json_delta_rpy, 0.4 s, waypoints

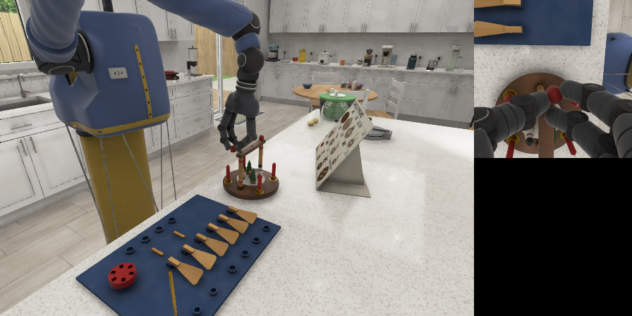R 716 42 205, -14 -9 -99, -98 -12 15, 2, tips 0 -15 176, 15 16 179, -15 2 174. Base. Camera 1274 -556 530, -62 67 -42, 73 68 0

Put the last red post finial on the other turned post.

{"arm": {"position": {"x": -1.1, "y": 39.0, "z": -0.6}, "rotation": {"roll": -0.1, "pitch": 0.2, "yaw": 2.7}, "grip": 0.00, "thumb": {"thumb_x": 0.0, "thumb_y": 7.4, "thumb_z": -2.7}, "index": {"index_x": 0.0, "index_y": -13.5, "index_z": -5.0}, "middle": {"middle_x": 0.0, "middle_y": 0.7, "middle_z": 0.0}}}
